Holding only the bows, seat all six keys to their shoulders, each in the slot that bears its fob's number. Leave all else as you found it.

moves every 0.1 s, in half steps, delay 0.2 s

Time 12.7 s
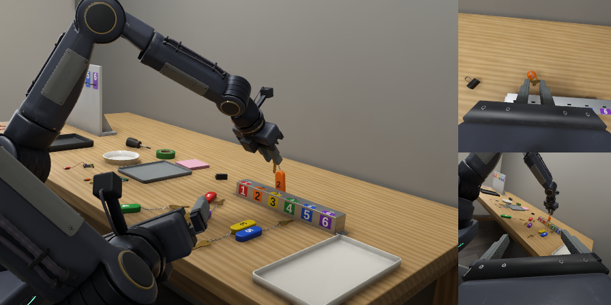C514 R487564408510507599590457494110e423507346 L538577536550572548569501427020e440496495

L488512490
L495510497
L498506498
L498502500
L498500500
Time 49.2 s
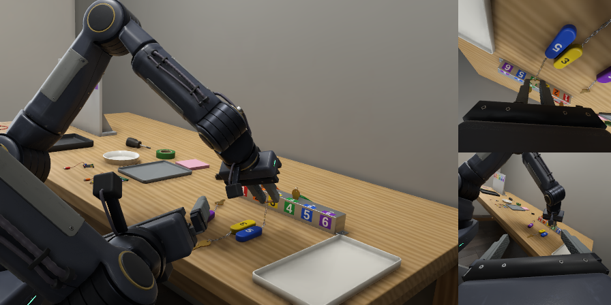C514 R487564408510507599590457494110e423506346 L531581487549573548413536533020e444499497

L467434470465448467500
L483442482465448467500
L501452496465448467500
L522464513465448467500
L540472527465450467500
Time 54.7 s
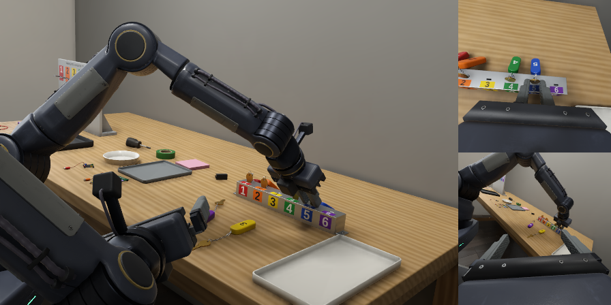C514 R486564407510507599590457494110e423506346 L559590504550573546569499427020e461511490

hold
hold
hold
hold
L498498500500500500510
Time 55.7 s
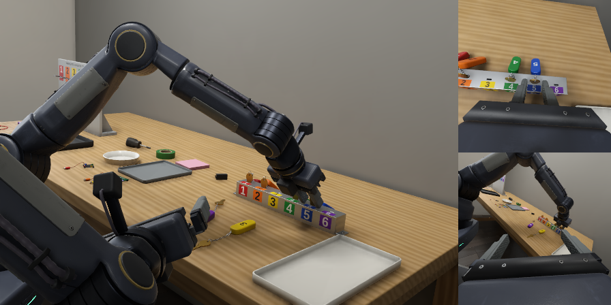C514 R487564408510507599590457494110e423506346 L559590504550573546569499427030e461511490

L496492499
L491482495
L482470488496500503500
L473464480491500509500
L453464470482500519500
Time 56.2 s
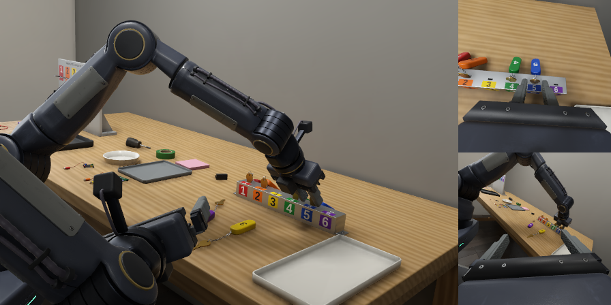C514 R487564408510507599590457494110e423506346 L558587503550574546569499427030e459509490

L436468461472498528500
L416474449459498538500
L405484441452498547500
L400492437448498550500
L400500437449498552500
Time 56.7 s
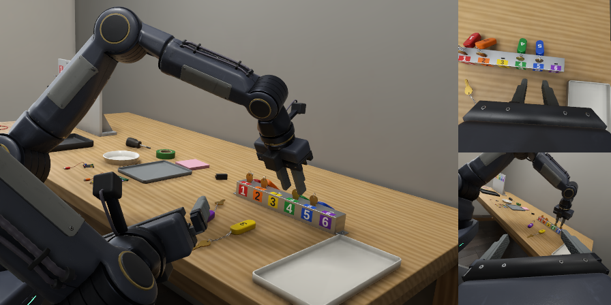C514 R487564408510507599590457494110e423506346 L541579492528593524570497429030e451504498

L398508438447498554500
L398516438447496554500
L403522441449496552500
L407526444452498549500
L423532454462498542500
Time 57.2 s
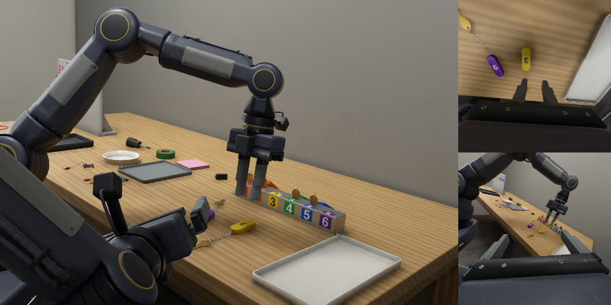C514 R487564408510507599590457494110e423506346 L515581475482596477573498432030e451507507

L445536467472498532500
L465538481483500521500
L483534492491500509500
L493528497
L498518498
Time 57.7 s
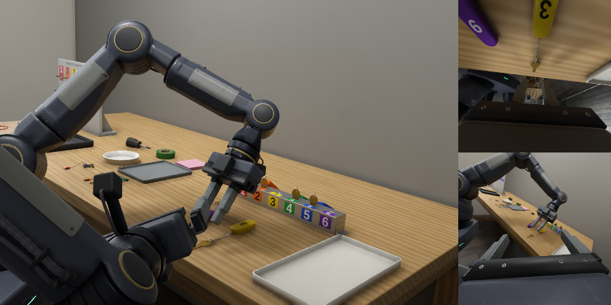C514 R487564408510507599590457494110e423506346 L500590466457577453574500432030e456512511

hold
hold
hold
L498504500
L498508500500502500500
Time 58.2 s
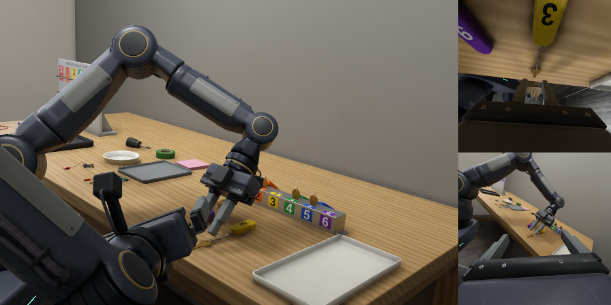C514 R487564408510507599590457494110e423506346 L499594466456576452574501433030e457513511

L500514502e509514507
L500520502500502500500
L498522502
L498516498
L498510498
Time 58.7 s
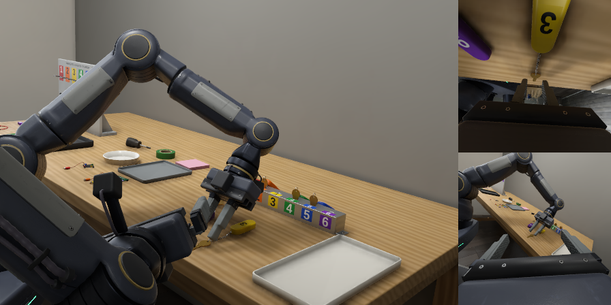C514 R487564408510507599590457494110e423507346 L500598466455576453573501432030e459516512

L498506500
L498504500
hold
L498502500500500500470
hold
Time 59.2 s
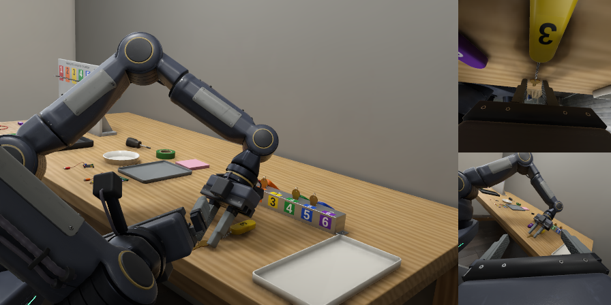C514 R487564408510507599590457494110e423507346 L500600466455576453573500432030e460517512

hold
hold
hold
hold
hold
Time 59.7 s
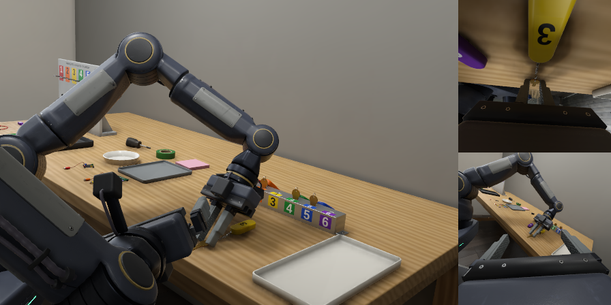C514 R487564408510507599590457494110e423507346 L500600466455576453573500432020e460517512

hold
L501496504
L503488508502502498500
L512472512503502495500
L519460522507500491500
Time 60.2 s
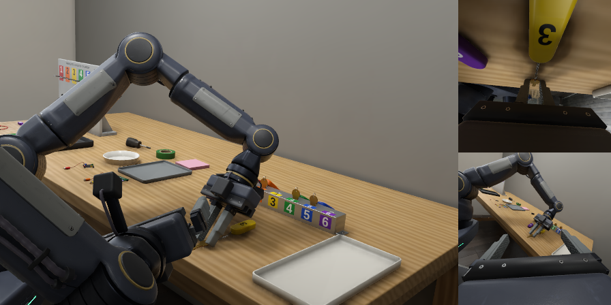C514 R487564408510507599590457494110e423507346 L500600466455576453573500431020e460516512

L531446534514500484500
L540434543521500479500
L549426550528500472500
L552422553533502465500
L553420557535502463500
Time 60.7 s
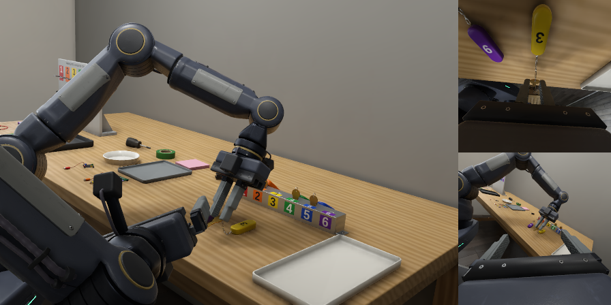C514 R487564408510507599590457494110e423507346 L509586475467587464572499431020e454510509

L553418559537502462500
L554424569539502460500
L551436576539502460500
L551444590541500460500
L553456600541500460500
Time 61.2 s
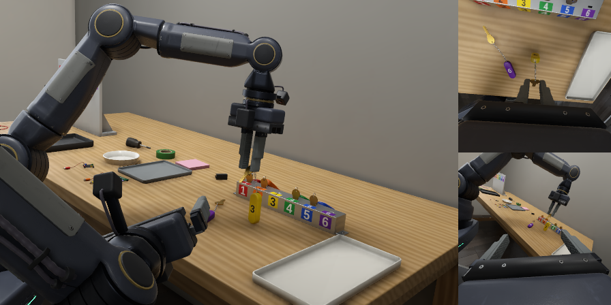C514 R487564408510507599590457494110e423507346 L524565492500600497571498429020e445502505

L559470601541502460500
L565482602541502460500
L570496591537502462500
L573506585533502465500
L569524573527502474500
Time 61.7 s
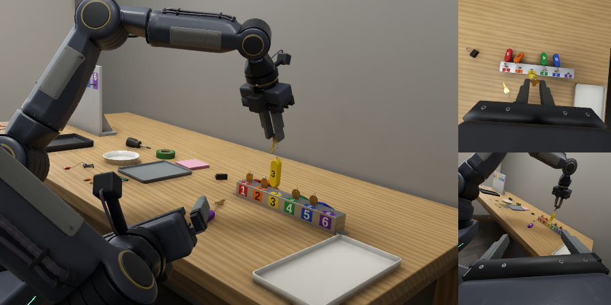C514 R487564408510507599590457494110e423507346 L540556519535587533570499428020e441500505

L563540562520502481500e543528506
L547552546512500488500
L528560528505500493500
L505556505
L482550486
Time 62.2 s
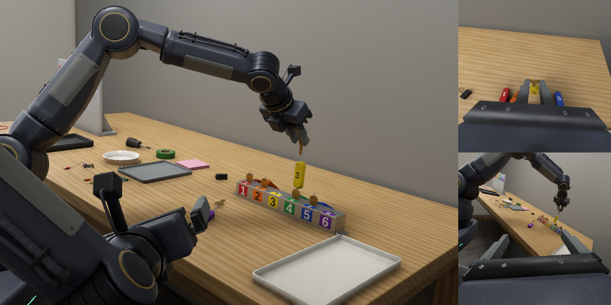C514 R487564408510507599590457494110e423506346 L557565536551571549569500428020e451506506

L463536465
L449524455
L447518453
L452516458
L463516467
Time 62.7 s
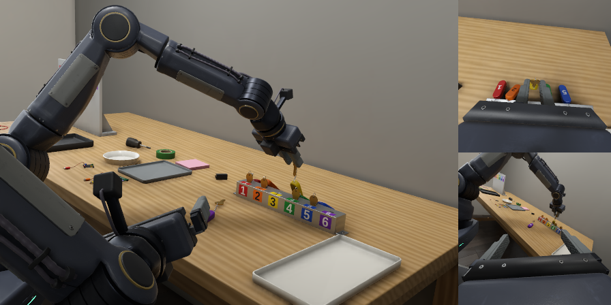C514 R487564408510507599590457494110e423506346 L549576529552571549569500427020e446502503

L475516477
L486512488
L493510497
L498508500
L498504500
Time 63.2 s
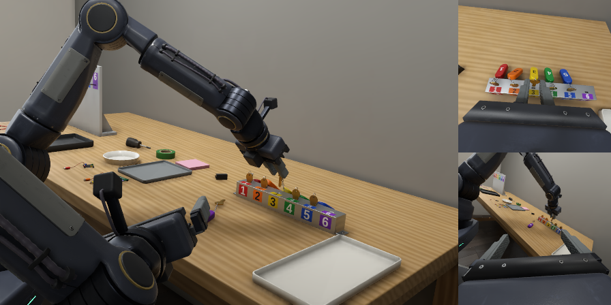C514 R487564408510507599590457494110e423506346 L542580522551571549569500427020e444500501

hold
hold
hold
L498502500502500500500
L498506498
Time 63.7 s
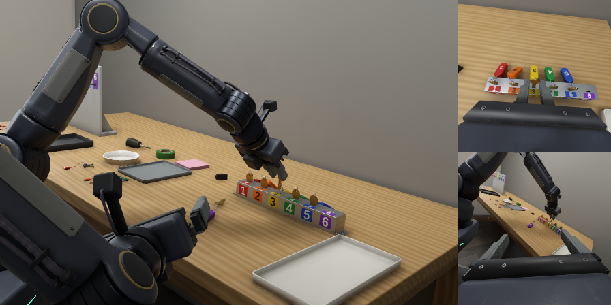C514 R487564408510507599590457494110e423506346 L542581522551571548569500427020e444500501

L498508498
L498506500500500498500
L498508500
L498508498
L498508498
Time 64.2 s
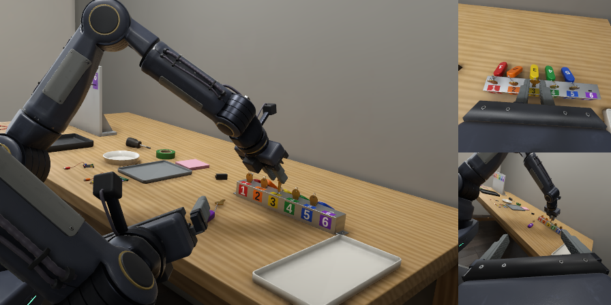C514 R487564408510507599590457494110e423506346 L542583522552570549569500428020e445500500

L498508500
L498510500
L498510500
L498508500
L498508500
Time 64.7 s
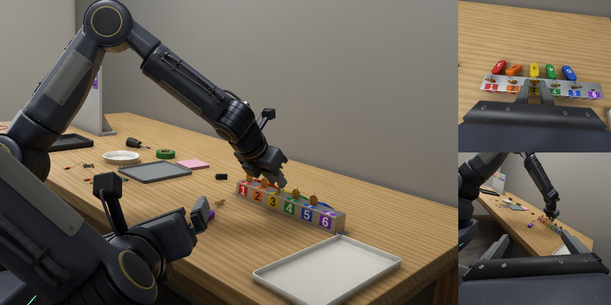C514 R487564408510507599590457494110e423506346 L542586522552570549569500427020e447501500

L498510500
L498510500
L498508500
L498508500
L498510500
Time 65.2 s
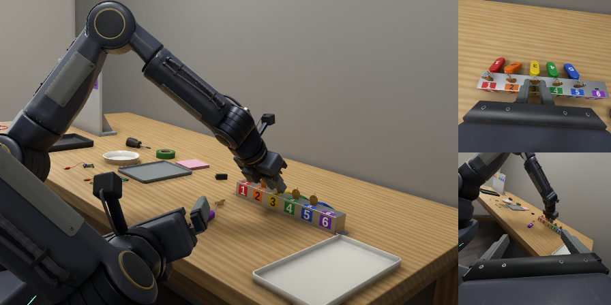C514 R487564408510507599590457494110e423506346 L542589522552570549569500427020e448502499

L498508500
L498498500
hold
hold
hold
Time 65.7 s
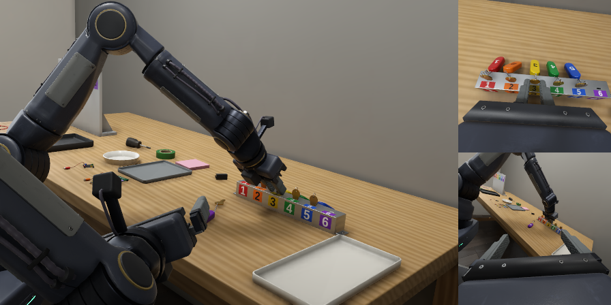C514 R487564408510507599590457494110e423507346 L542590522552570549569500427020e448502499

hold
hold
L498500498500500500510
hold
hold
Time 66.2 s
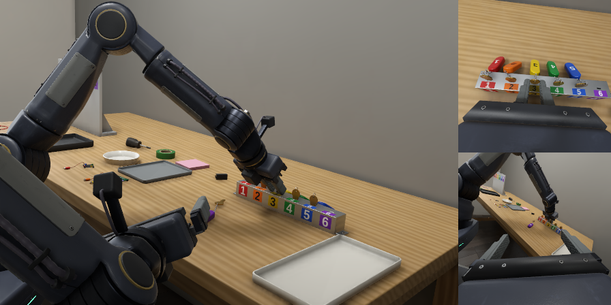C514 R487564408510507599590457494110e423506346 L542590522552570549569500427020e448502499

hold
hold
hold
hold
hold
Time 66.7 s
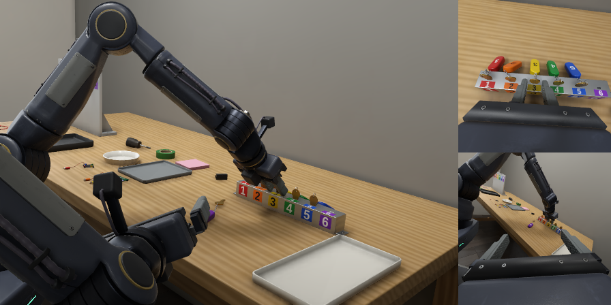C514 R487564408510507599590457494110e423506346 L542590522552570549569500427030e448502499

L496490499
L493482497
L489472492503504504500
L482464490507508507500
L477464493512516514500
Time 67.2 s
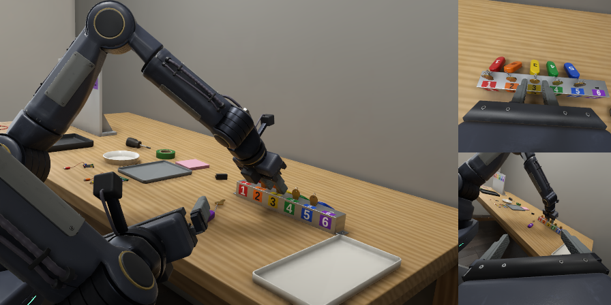C514 R487564408510507599590457494110e423506346 L541587522552570549568500427030e446501499

L471470498519524523500
L470482502527534531500
L468488505531540536500
L469492506534544540500
L469492506534544542500
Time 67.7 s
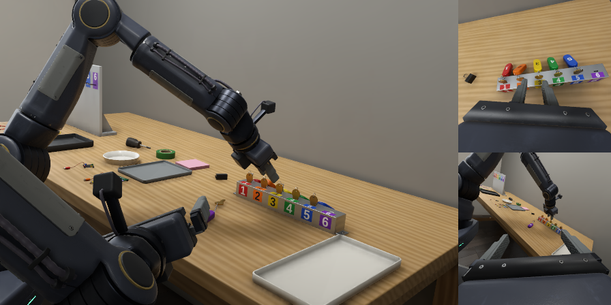C514 R487564408510507599590457494110e423506346 L534580521548572550547527416030e439497502

L469492506534546544500
L469492506532546544500
L469494506532546544500
L471494506531546544500
L473496506529546544500
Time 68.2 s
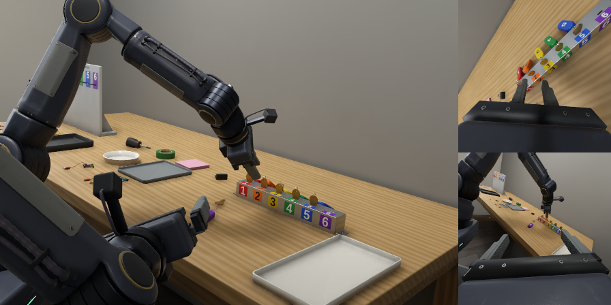C514 R487564408510507599590457494110e423507346 L526578522541574554492562422030e435496504

L471502506529548544500
L471506506529548544500
L473510506527548547500
L472512504525546545500
L472514504525546547500
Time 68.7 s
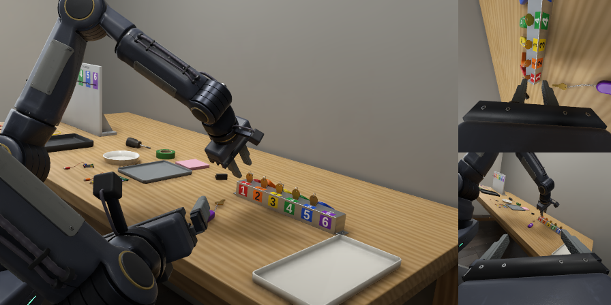C514 R487564408510507599590457494110e423507346 L518579524534575557435563457030e432495505

L474512504525546547500
L474514504523548547500
L474514502521546546500
L474516502518544544500
L478524503516536538500
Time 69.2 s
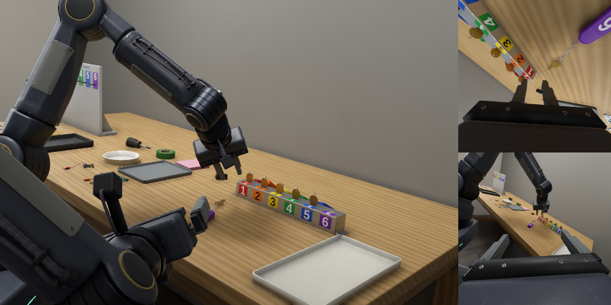C514 R487564408510507599590457494110e423507346 L512583525527575560405529506030e433495506

L484528502512528529500
L490532501508518517500
L494532499503508508500
L496524501
L498516500
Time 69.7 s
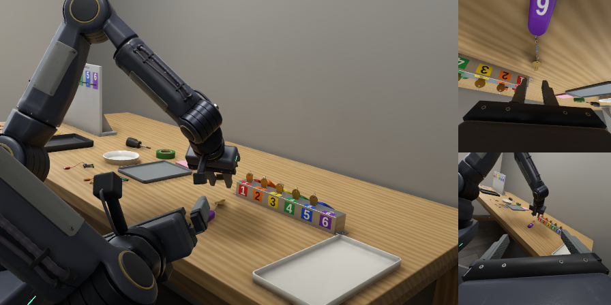C514 R487564408510507599590457494110e423507346 L507591525522575562406501533030e436497505

L498508500500500500500
hold
hold
hold
L498502498
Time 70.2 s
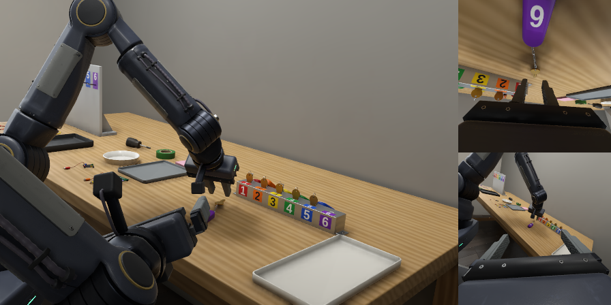C514 R487564408510507599590457494110e423506346 L507594525522575562406500534030e438498505

L498508498500498500500
L498514500500496500500
L500518500500494500500
L498520500
L498518500500498500500
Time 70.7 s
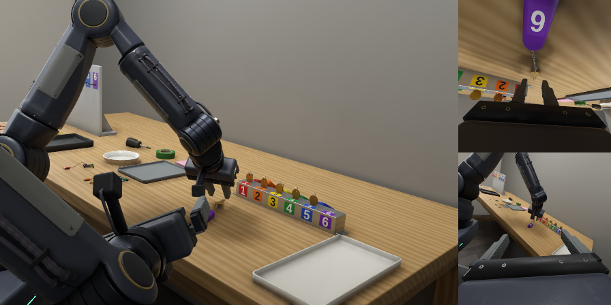C514 R487564408510507599590457494110e423507346 L507596525521575563405500532030e441499504

L498512500
L498506500
hold
hold
L498500500500500500470
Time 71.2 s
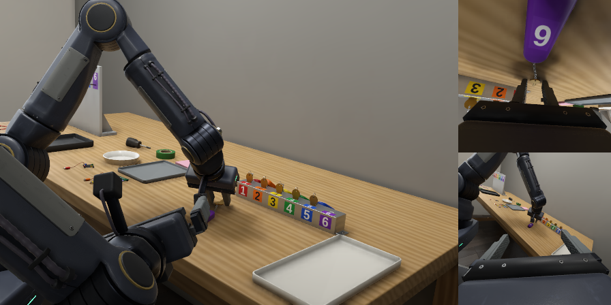C514 R487564408510507599590457494110e423506346 L507600525520575563405500530030e443500504

hold
hold
hold
hold
hold
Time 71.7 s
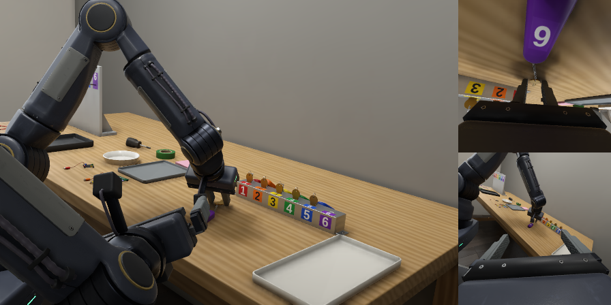C514 R487564408510507599590457494110e423507346 L507600525520575563405500530021e443500504

hold
hold
L497494496
L495486493
L494472483497494494500
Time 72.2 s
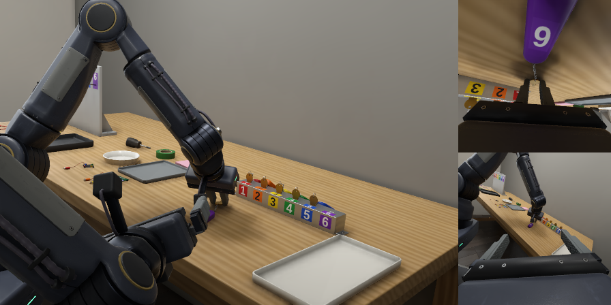C514 R487564408510507599590457494110e423507346 L507600525520575563405500530020e443500504

L490460471496488488500
L486446456493480479500
L484434444490474471500
L479428436485466464500
L478424432482458458500
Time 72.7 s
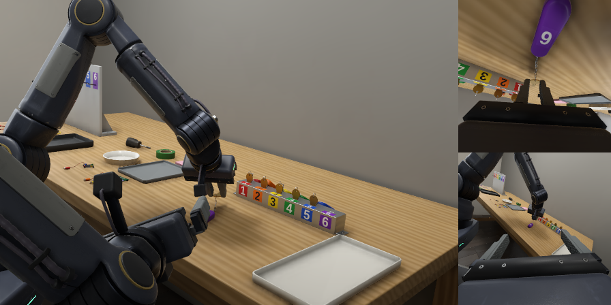C514 R487564408510507599590457494110e423507346 L505589517522575562403513519020e434495503

L481420434480454456500
L489420439479454454500
L509428448479454454500
L528440458477454455500
L556456470475454455500
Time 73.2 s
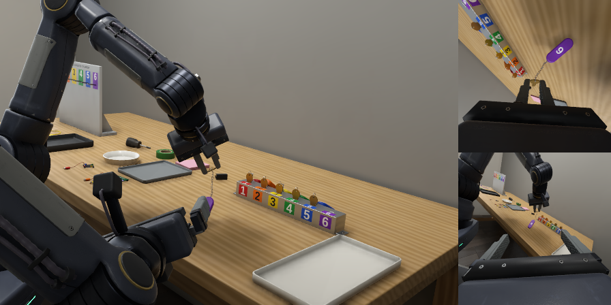C514 R487564408510507599590457494110e423507346 L501568499529576559417551476020e424492503

L580468481473454453500
L600480490473452453500
L610486494473452453500
L617488496471454454500
L615488496471454454500
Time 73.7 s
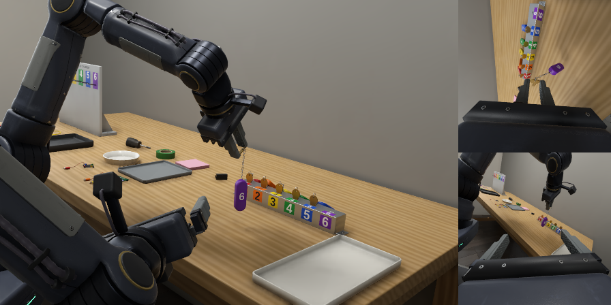C514 R487564408510507599590457494110e423507346 L522559493535576555465565433020e436495496

L615488498469454454500
L613488500469454456500
L607492511469456456500e572552480
L604496524468456456500
L595502541468458460500
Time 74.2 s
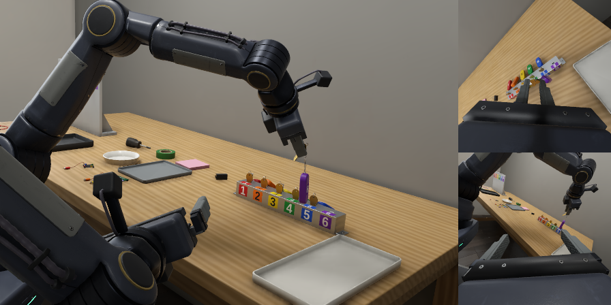C514 R487564407510507599590457494110e423506346 L553556492543574552525545414020e456506487

L588510552470462462500
L577524558475470467500
L565536557481476477500
L547546546488484486500
L531554530495492491500
